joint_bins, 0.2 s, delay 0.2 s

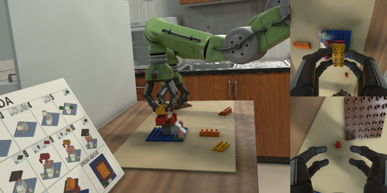R joints 10 28 12 55 142 116 -91, 596 -290 38, 0 0 -100, -75 -67 0, 51, tips 19 -33 133, 18 34 133, -18 33 133, -18 -33 133. L joints -21 17 32 58 129 136 -25, 551 20 112, 0 0 -100, 100 8 0, 25, tips 18 20 146, 18 -21 146, -18 -21 146, -18 20 146. Torso joints 772. Base. Camera 234 1015 366, 35 -92 -20, -94 -34 -8

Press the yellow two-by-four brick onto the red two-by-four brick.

128 128 128 128 128 128 128 103 128 128 128 128 128 128 128 128 128 128 128 128 128 129 126 128 130 125 130 20 128 128 128 128 128 128 128 128 128 128 128 128 128 128 128 128
